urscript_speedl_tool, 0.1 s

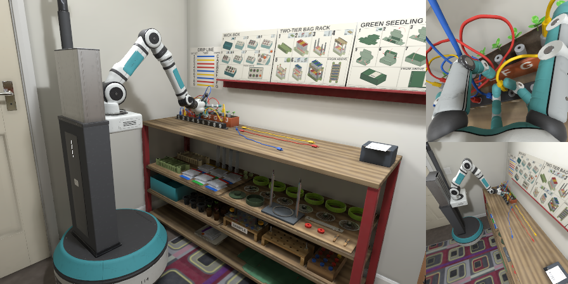R -40 297 1880, 51 36 78, -17 93 -32, 22, tips 0 -18 133, 112 -36 130, 12 16 133, -12 15 133, -113 -36 129. Base. Camera 1173, 1 27 96, 100 -2 0

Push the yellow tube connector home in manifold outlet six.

speedl(in_tool([0.003, -0.002, 0.007, -0.21, 0.01, -0.04]), a=5)
rq_move(244)
set_thumb([0.000, 0.000, 0.000])
set_index([0.000, 0.000, 0.000])
set_middle([0.000, 0.000, 0.000])
set_ring([0.019, 0.007, -0.001])
set_little([0.000, 0.000, 0.000])
set_base([0.000, 0.000, 0.00])
